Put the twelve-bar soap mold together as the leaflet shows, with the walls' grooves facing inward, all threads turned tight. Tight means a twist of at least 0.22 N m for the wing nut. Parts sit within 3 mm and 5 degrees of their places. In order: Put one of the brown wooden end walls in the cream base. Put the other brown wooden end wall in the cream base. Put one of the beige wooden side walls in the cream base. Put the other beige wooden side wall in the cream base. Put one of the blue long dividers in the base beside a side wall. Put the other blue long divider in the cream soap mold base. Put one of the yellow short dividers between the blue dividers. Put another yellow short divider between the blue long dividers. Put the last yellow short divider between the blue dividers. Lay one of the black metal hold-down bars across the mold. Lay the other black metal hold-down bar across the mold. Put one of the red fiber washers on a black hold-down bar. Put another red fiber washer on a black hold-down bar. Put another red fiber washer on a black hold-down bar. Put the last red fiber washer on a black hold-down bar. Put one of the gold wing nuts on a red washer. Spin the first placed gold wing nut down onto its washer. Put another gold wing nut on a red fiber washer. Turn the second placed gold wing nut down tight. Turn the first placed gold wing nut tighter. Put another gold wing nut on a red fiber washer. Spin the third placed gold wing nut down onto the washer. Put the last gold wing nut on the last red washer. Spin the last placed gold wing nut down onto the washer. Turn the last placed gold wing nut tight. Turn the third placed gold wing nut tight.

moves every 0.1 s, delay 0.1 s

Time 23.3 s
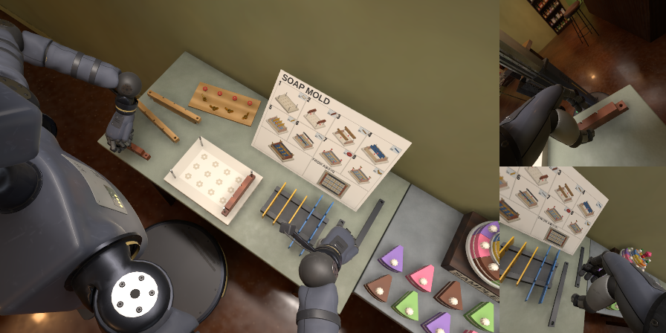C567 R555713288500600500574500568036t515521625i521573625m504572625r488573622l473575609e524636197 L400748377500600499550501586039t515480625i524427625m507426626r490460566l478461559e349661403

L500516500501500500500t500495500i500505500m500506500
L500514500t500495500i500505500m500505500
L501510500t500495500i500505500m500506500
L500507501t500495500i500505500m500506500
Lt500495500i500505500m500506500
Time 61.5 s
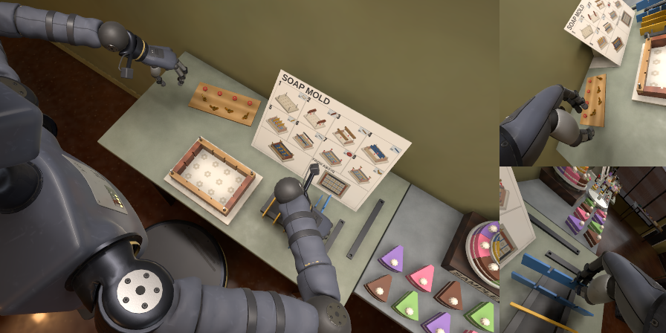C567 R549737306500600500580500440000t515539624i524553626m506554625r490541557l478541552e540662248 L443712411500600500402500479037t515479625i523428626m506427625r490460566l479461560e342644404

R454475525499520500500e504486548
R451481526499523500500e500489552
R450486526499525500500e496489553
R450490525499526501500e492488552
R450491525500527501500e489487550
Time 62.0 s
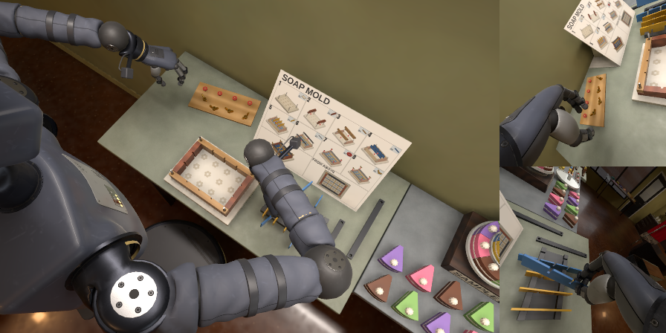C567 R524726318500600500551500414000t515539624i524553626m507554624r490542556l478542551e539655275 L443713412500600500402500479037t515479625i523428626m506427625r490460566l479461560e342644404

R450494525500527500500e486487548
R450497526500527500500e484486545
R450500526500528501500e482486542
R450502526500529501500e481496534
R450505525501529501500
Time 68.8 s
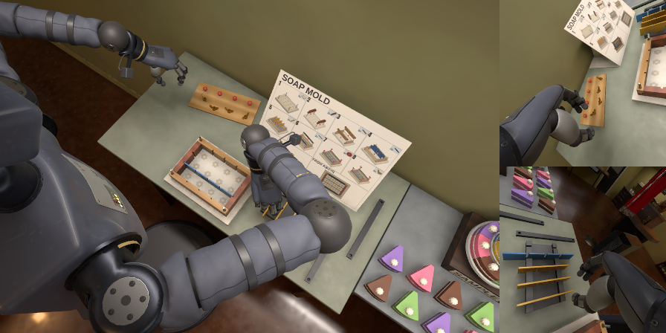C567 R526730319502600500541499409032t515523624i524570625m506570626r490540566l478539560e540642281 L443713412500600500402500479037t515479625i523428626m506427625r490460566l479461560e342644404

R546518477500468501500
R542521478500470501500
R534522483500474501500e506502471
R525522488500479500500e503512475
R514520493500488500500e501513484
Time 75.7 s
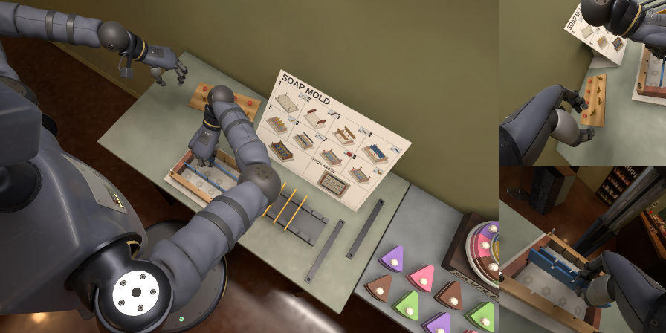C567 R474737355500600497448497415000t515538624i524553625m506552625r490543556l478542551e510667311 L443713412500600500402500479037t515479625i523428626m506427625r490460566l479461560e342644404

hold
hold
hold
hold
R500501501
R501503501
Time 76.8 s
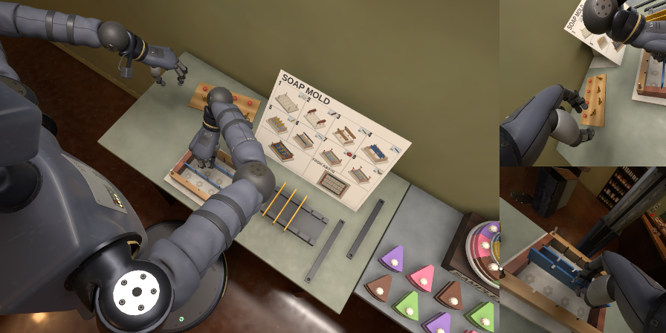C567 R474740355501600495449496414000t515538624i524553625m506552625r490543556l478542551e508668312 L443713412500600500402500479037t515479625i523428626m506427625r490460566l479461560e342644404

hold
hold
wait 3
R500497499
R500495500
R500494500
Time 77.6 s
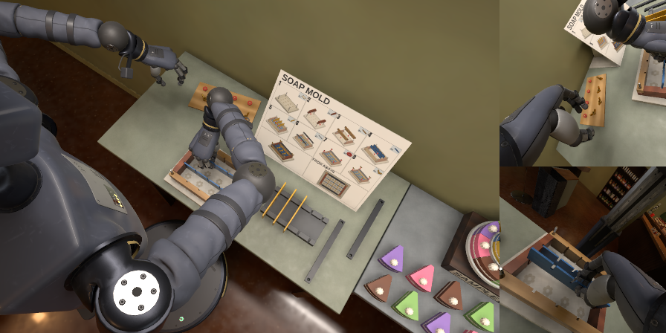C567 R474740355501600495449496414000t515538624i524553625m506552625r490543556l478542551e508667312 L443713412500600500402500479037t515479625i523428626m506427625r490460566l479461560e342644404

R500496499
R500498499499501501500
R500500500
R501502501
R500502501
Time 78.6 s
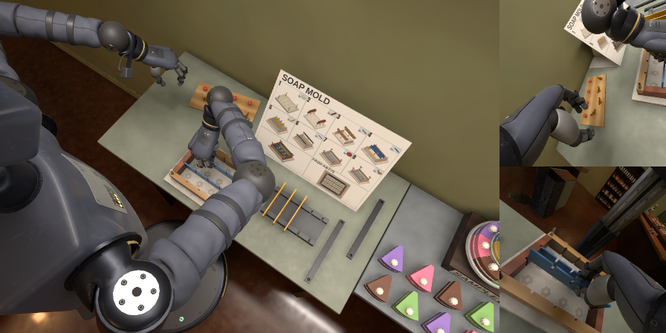C567 R474739355500600494448495414000t515537624i524553625m506552625r490543556l478542551e508667313 L443713412500600500402500479037t515479625i523428626m506427625r490460566l479461560e342644404

R502500498
R502500499
R502500500
R502500501
R501500502
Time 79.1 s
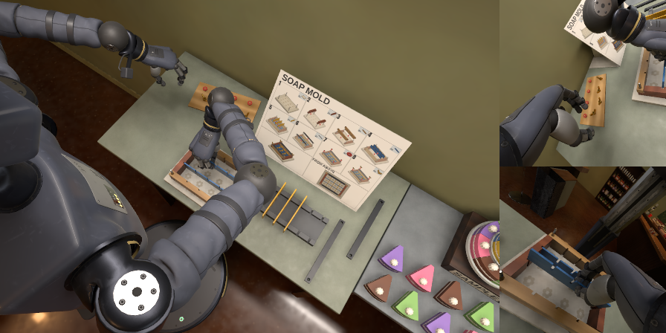C567 R474740354500600494448495415000t515537624i524553625m506552625r490543556l478542551e508668312 L443713412500600500402500479037t515479625i523428626m506427625r490460566l479461560e342644404

R500501502
R499502501
R498503499
hold
R500501499
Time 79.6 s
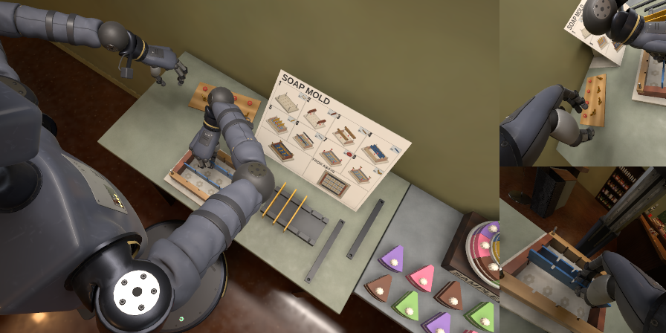C567 R474741355500600494448495415000t515537624i524553625m506552625r490543556l478542551e507668312 L443713412500600500402500479037t515479625i523428626m506427625r490460566l479461560e342644404

hold
hold
R500502499
R500505499501500500500e499507497
R500510499502500499500e497512495
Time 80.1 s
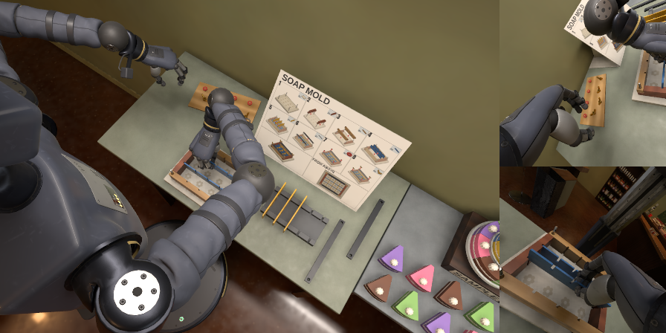C567 R474742355500600494448495414000t515537624i524553625m506552625r490543556l478542551e507669312 L443713412500600500402500479037t515479625i523428626m506427625r490460566l479461560e342644404

R499513500502500499500e496511496
R500514499502500499500
R500512500502500499500
R500509500
R500506500
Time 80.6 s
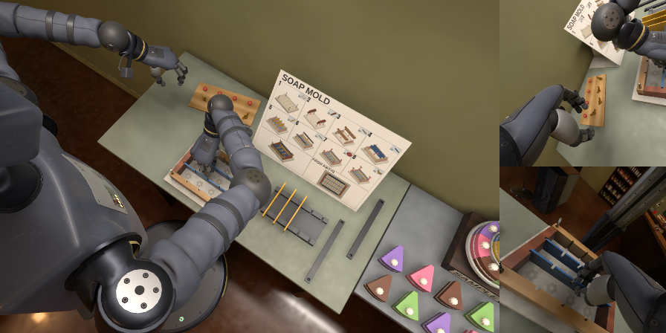C567 R474748355501600498448499414000t515537624i524553625m506552625r490543556l478542551e506673311 L443713412500600500402500479037t515479625i523428626m506427625r490460566l479461560e342644404

R500503499
R500501499501500500500
hold
R500500500
Rt501507498i499497499m500496498
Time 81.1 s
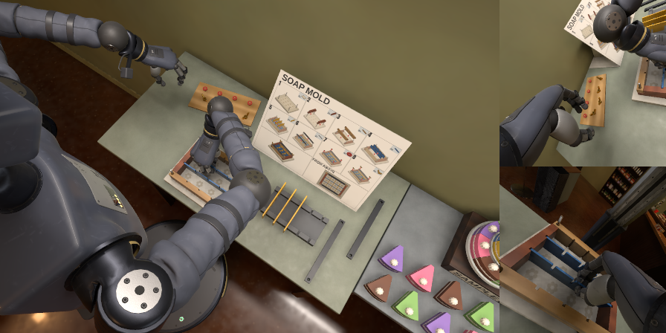C567 R474749355501600499448499414000t515537624i524553625m506551625r490543556l478542551e506673310 L443713412500600500402500479037t515479625i523428626m506427625r490460566l479461560e342644404

Rt500502499i500499499m500499499
Rt500499500i500501500m500501500
Rt500498500i500502500m500502500
R500498500t500497500i500504500m500503500
R500493500t500496500i500505500m500504500
R501485500t500488500i500513500m500515500r500498503l500498504
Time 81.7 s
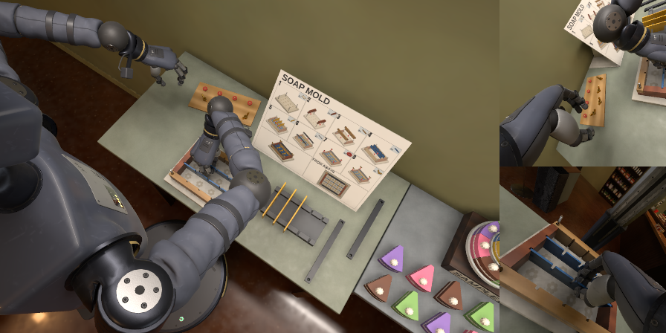C567 R474749355501600498448499414004t515535624i524555625m506554625r490543556l478542551e506673310 L443713412500600500402500479037t515479625i523428626m506427625r490460566l479461560e342644404

R504474498i500513501m500515500r500498506l500499503
R508466496500501500500r500499504l501498506
R517468491500508500500m500505500r500500502l501499504
R526476486500517501500i500502500m500502500r500500502l500500503
R535486482500526501500l500500502
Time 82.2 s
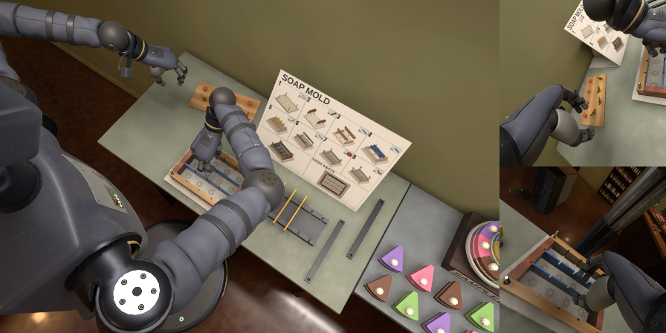C567 R478735353502600499444500417031t515523624i524569625m506570625r490541561l479539556e514668307 L443713412500600500402500479037t515479625i523428626m506427625r490460566l479461560e342644404

R539493480500532501500r500500502
R539499479500534501500r500500502l501499502
R538502480500535500500r500500502l501500501
R537505481500535500500r500500502l501500501
R537507481501535500500
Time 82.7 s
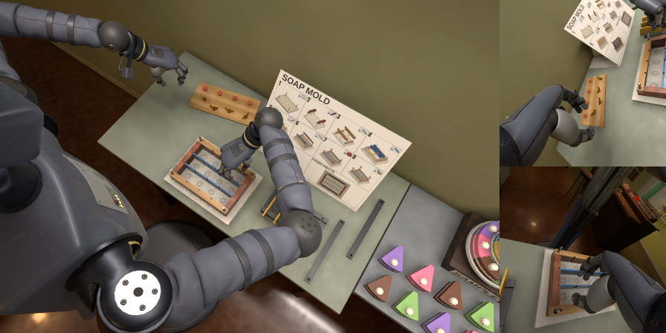C567 R497732343500600499408499460033t515523624i524570625m506570625r490541564l479539559e532667283 L443713412500600500402500479037t515479625i523428626m506427625r490460566l479461560e342644404

R536509481501535500500r500499501
R535511481500535500500r500499501
R534513482500535500500
R531514484501533500500
R524515487501528499500
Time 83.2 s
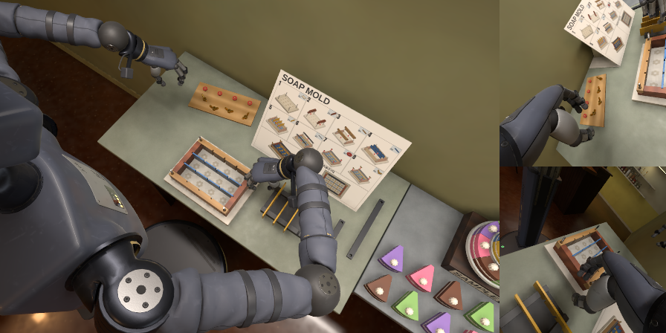C567 R517737333499600499403499524033t515523624i524570625m506570625r490540566l479539559e538668257 L443712412500600500402500479037t515479625i523428626m506427625r490460566l479461560e342644404

R517515490500522499500
R510513494500514500500
R506511498500507500500
hold
R500502500
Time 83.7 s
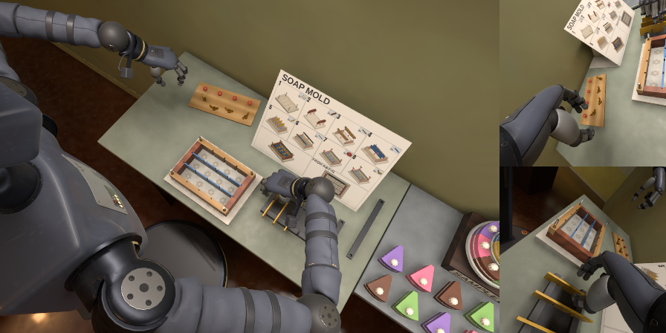C567 R525744329499600500417499556033t515523624i524570625m506570625r490540566l479539559e537669245 L443712412500600500402500479037t515479625i523428626m506427625r490460566l479461560e342644404

hold
hold
hold
R500502500t500504500i500496500m500496500
R500504500i500495500m500495500
R499509500t500504500i500495500m500495500
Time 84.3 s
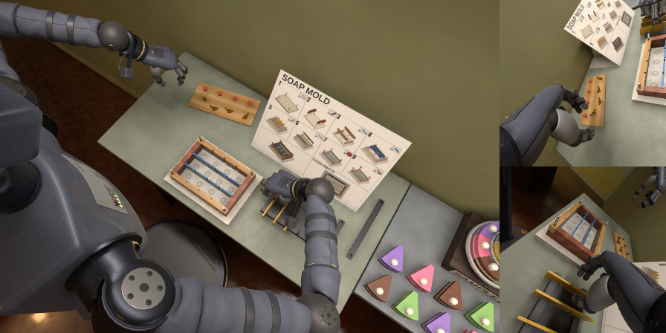C567 R526745329500600500417500556032t515523624i524570625m506570625r490540566l479539559e536670246 L443712412500600500402500479037t515479625i523428626m506427625r490460566l479461560e342644404

R499512500t500504500i500495500m500495500
R500513500t500504500i500495500m500495500
R500511500501500499500i500495500m500495500
R500508500t500504500i500495500m500495500
R500505500t500504500i500495500m500495500
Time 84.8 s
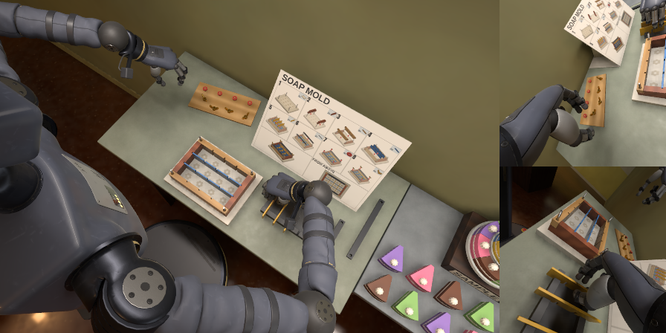C567 R525750329500600501417500556017t515530624i524561625m506562625r490540566l479539559e535672247 L443713412500600500402500479037t515479625i523428626m506427625r490460566l479461560e342644404

Rt500504500i500495500m500495500
Rt500504500i500494500m500495500
Rt500504500i500494500m500495500
Rt500504500i500495500m500495500
Rt500504500
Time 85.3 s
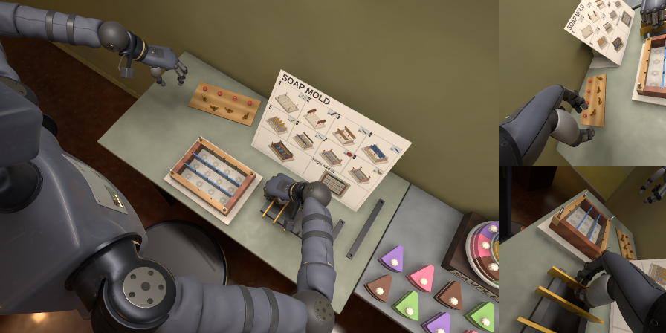C567 R525752329500600501417500556004t515535624i524554626m506554625r490540566l479539559e535673247 L443713412500600500402500479037t515479625i523428626m506427625r490460566l479461560e342644404

Rt500503499i499497499m500499499
Rt501507498i498496498m500497498r500500498l500500499
Rt501511496i498494497m499495497r500500497l500500497
hold
Rt501512496i499493497m499494497r500500497
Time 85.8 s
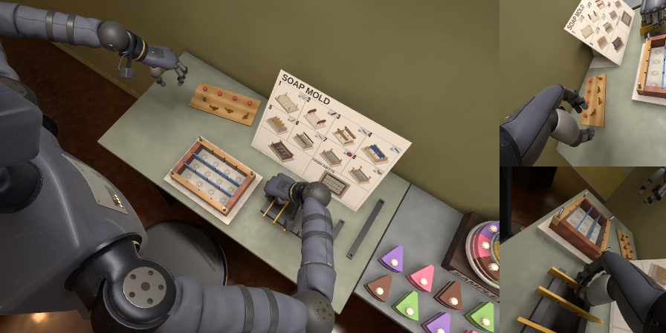C567 R525752329500600501417500556000t515537624i524552626m506552625r490540564l479539558e535673247 L443713412500600500402500479037t515479625i523428626m506427625r490460566l479461560e342644404

Rr500500497l501501498
R500494500i498493498l501501498
R499486500r500500497l501501498
R498473501l500500498
R494462502r500501497l500500498
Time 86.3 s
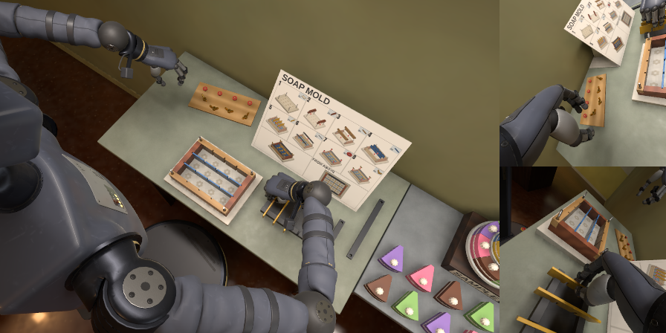C567 R525749329500600501417500556000t515537624i524552626m506552625r490540560l479540555e536672246 L443713412500600500402500479037t515479625i523428626m506427625r490460566l479461560e342644404

R483457507
R469459513r500501498l500501498
R457467519
R449476523
R445484525r500501499l500501499
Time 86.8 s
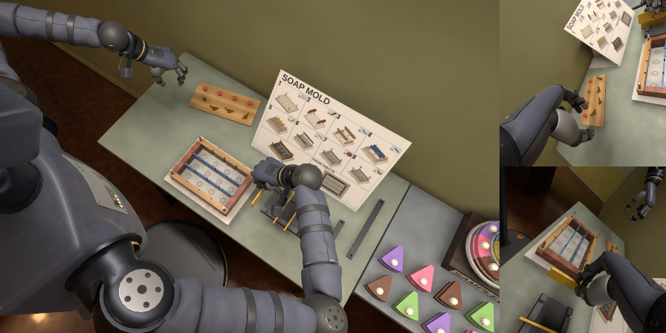C567 R513729334501600501417500556000t515537624i524551626m506552625r490541557l478541552e539665246 L443712412500600500402500479037t515479625i523428626m506427625r490460566l479461560e342644404

R444490525
R444497525
R444502525r499502499
R445508524
R449513522
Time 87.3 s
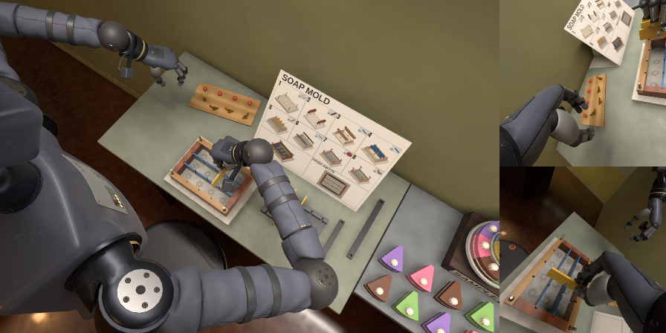C567 R480725349500600501417500556000t515537624i524551626m506552625r490543556l478542551e534671268 L443712412500600500402500479037t515479625i523428626m506427625r490460566l479461560e342644404

R461519517501501500500
R474521511
R487519505
R496513501
R500507499
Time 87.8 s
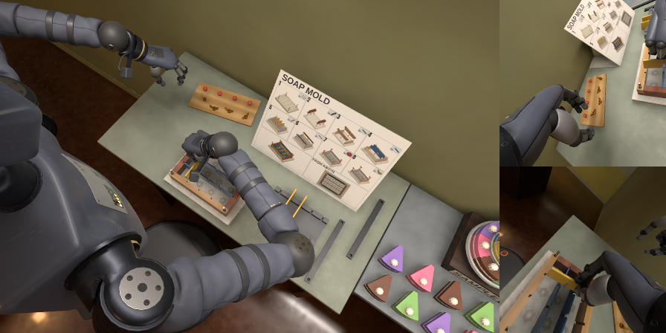C567 R465734355500600501418499557000t515537624i524551626m506552625r490543556l478542551e528678277 L443713412500600500402500479037t515479625i523428626m506427625r490460566l479461560e342644404

hold
hold
hold
R500501500
R500502500500500502500
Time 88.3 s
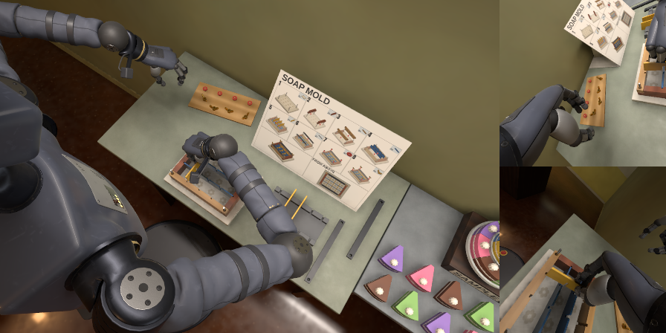C567 R465736355500600502418499557000t515537624i524551626m506552625r490543556l478542551e527679276 L443713412500600500402500479037t515479625i523428626m506427625r490460566l479461560e342644404

R499503501500501503500
R499504501500502504500
R499505501500501504500
R500505500
R500505500
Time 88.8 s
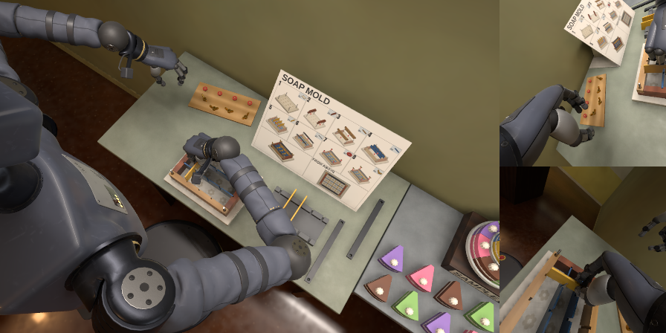C567 R464738356494600501419495558000t515537624i524551626m506552625r490543556l478542551e526681275 L443713412500600500402500479037t515479625i523428626m506427625r490460566l479461560e342644404

R500505500
R500504500
hold
Rm500495498
hold
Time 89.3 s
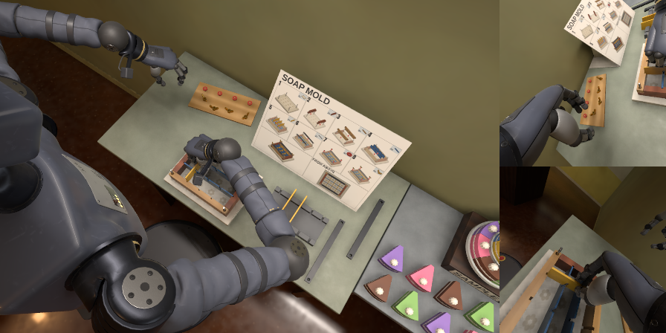C567 R464740356494600502419494558000t515537624i524551626m506552625r490543556l478542551e526681275 L443713412500600500402500479037t515479625i523428626m506427625r490460566l479461560e342644404

hold
R500501500
R500503499500500501500
R500505499
R501505499
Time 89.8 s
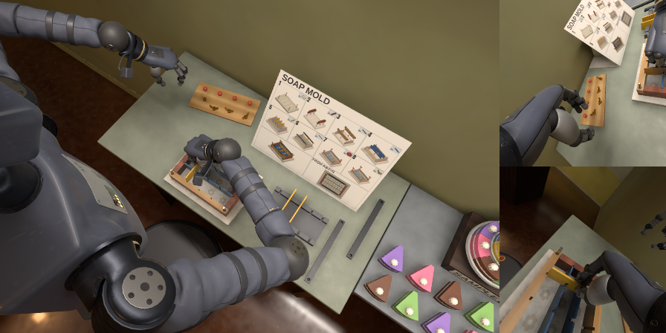C567 R464741355493600501419494558000t515537624i524551626m506552626r490543556l478542551e526682274 L443713412500600500402500479037t515479625i523428626m506427625r490460566l479461560e342644404

R500505500e500499501
R500505500
R500505500
R500506500
R500506500
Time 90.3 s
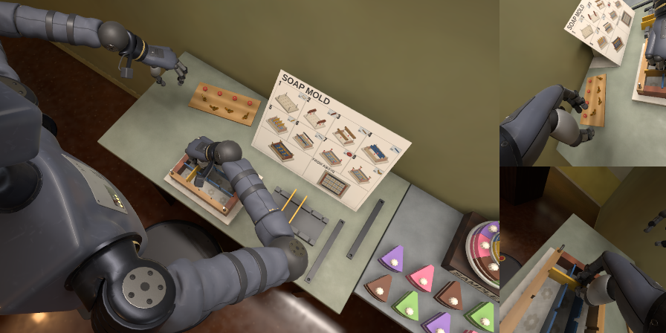C567 R464743355493600501419494558000t515537624i524551626m506552626r490543556l478542551e525682275 L443713412500600500402500479037t515479625i523428626m506427625r490460566l479461560e342644404

R500505499
R500505499
R500506500
R500506500
R500505500
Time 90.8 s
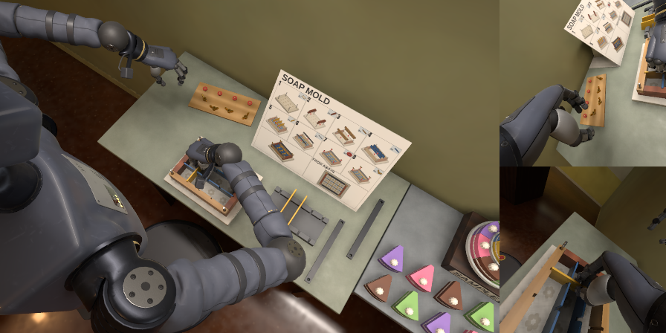C567 R464747355493600501419494558000t515537624i524551626m506552626r490543556l478542551e524684275 L443713412500600500402500479037t515479625i523428626m506427625r490460566l479461560e342644404

R500504500
hold
hold
Rt500509497i499495498m500496498
Rt500503499i500498499m500498499
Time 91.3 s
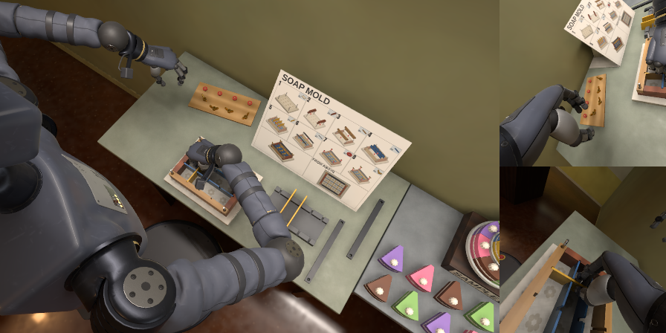C567 R464748355493600502419494558000t515537624i524551626m506552625r490543556l478542551e524684275 L443712412500600500402500479037t515479625i523428626m506427625r490460566l479461560e342644404

Rt500499500i500501500m500501500
R500499500t500498500i500502500m500502500
R501493500t500497500i500503500m500504500
R502486499t500496500i500504500m500504500
R506478498t500489500i500514500m500513500r500499502l500499501
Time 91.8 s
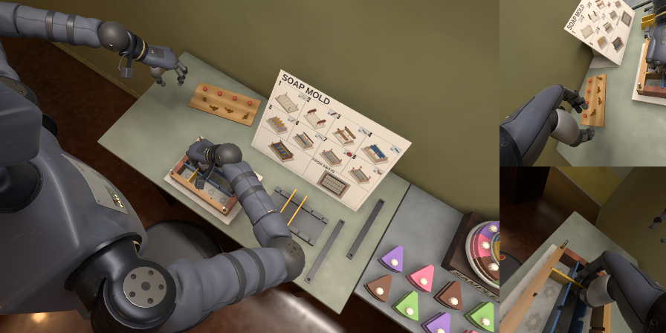C567 R465745355493600502419494558007t515534624i524554626m507556625r490543556l478542551e525683274 L443713412500600500402500479037t515479625i523428626m506427625r490460566l479461560e342644404

R512474494t500488500i500516500m500515500r500498506l501498505
R527476487500499499500t500492500r500498505l500498504
R542482480r500499507l501498506
R552489475500500499500r500499505
R556494473499500499500l501499504e516481465
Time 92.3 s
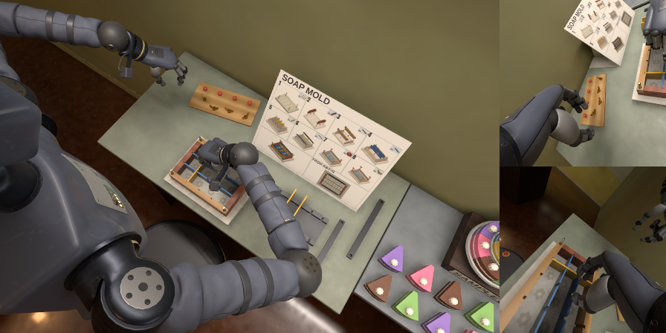C567 R478735349495600502418495558032t515523624i524570626m507570625r490541563l478539557e531677267 L443713412500600500402500479037t515479625i523428626m506427625r490460566l479461560e342644404

R557498473499499499500r500500502
R557501473500499499500r500500501l500500501
R557504473500499498500
R557506472
R555508473
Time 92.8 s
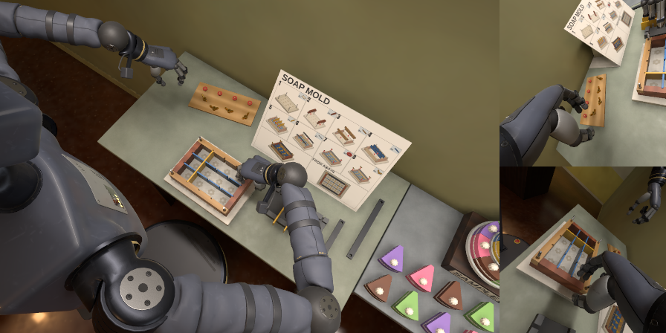C567 R509735335498600502418497557033t515523624i524570626m507570625r490540566l478539559e537669249 L443713412500600500402500479037t515479625i523428626m506427625r490460566l479461560e342644404

R552511475499499498500
R543514479
R533515485
R519514491500500499500
R509511496
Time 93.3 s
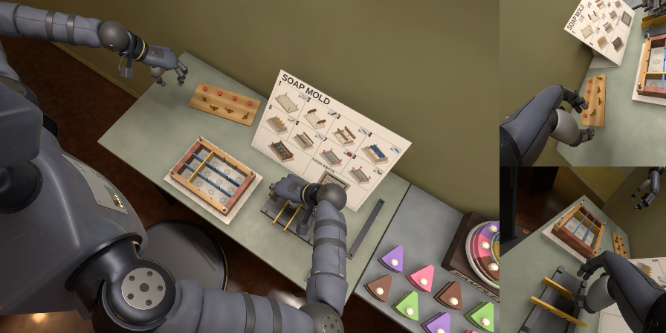C567 R533742324499600501417499556033t515523624i524570626m507570625r490540566l478539559e537667242 L443712412500600500402500479037t515479625i523428626m506427625r490460566l479461560e342644404

R503507498
hold
hold
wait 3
R499500501
hold
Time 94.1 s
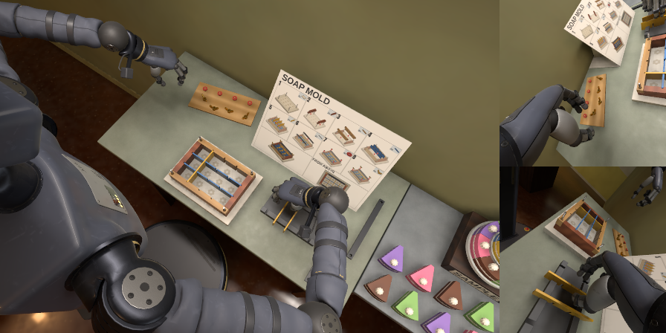C567 R534744323500600501417499556033t515523624i524570626m507570625r490540566l478539559e537668242 L443713412500600500402500479037t515479625i523428626m506427625r490460566l479461560e342644404

hold
R500499500
hold
R500500500t500504500i500494500m500495500
R500502500t500505500
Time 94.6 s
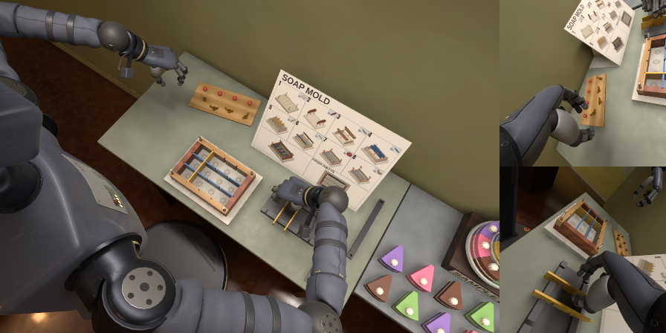C567 R534744324500600501417499556033t515523624i524570626m507570625r490540566l478539559e537668242 L443713412500600500402500479037t515479625i523428626m506427625r490460566l479461560e342644404

R500505500i500493500m500495500
R500509499t500504500i500493500m500494500
R500513499t500504500i500494500m500494500
R500513500t500504500i500493500m500494500
R500512500t500504500i500493499m500494499
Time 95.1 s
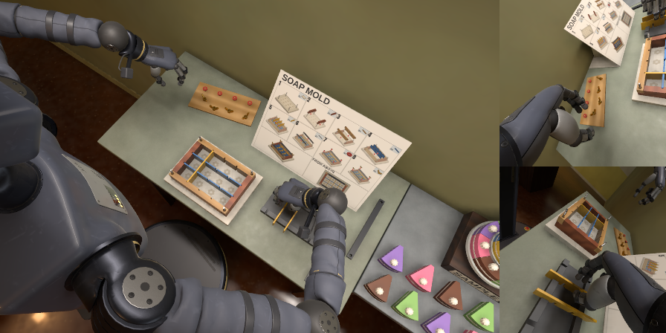C567 R534748323500600501417499556017t515529624i524561626m507562626r490540566l478539559e536670243 L443713412500600500402500479037t515479625i523428626m506427625r490460566l479461560e342644404

R500509500t500504500i500493499m500494499
R500505500t500504500i500494500m500495500
R500502500t500504500m500496500
Rt500505500m500496500
Rt500501500i499497499m500499500
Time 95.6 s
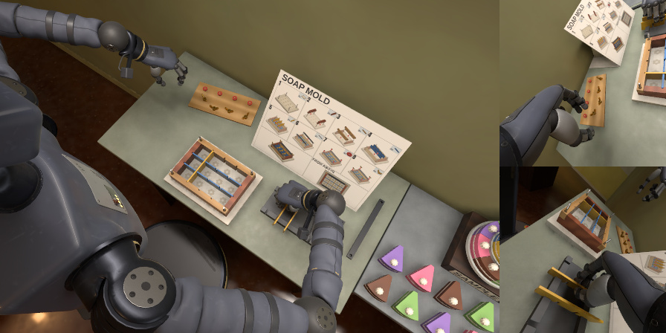C567 R534752323500600501417499556004t515535624i525552626m507554625r490540566l478539559e535672244 L443713412500600500402500479037t515479625i523428626m506427625r490460566l479461560e342644404

Rt501505498i498495498m499499499
Rt501509497i498493498m499497498r500500497l501501498
Rt501512496m499496498
Ri498493497r500500497l501501497
Ri498492497m500496498r500500497
